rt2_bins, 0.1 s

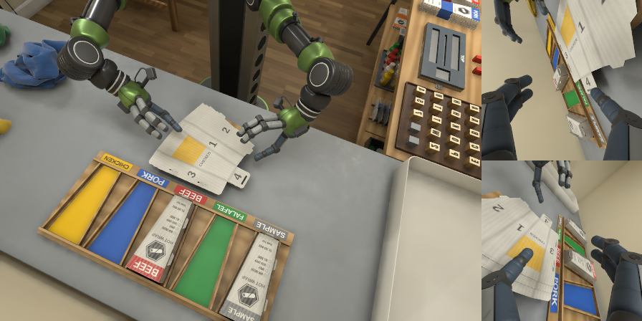R 518 241 125, 4 96 -28, 58 21 78, 89, tips 0 -54 145, 12 53 146, -12 53 147. L 423 431 115, 83 -42 -38, -22 37 -90, 90, tips 0 54 146, 12 -53 147, -12 -53 147. Base. Camera 722 564 676, -40 -21 -89, -59 80 7

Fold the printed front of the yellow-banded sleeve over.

0 128 128 128 128 128 128 74 128 128 128 128 128 128 128 128 128 117 129 129 118 122 134 73 128 128 128 128 128 128 128 128 128 128 128 128
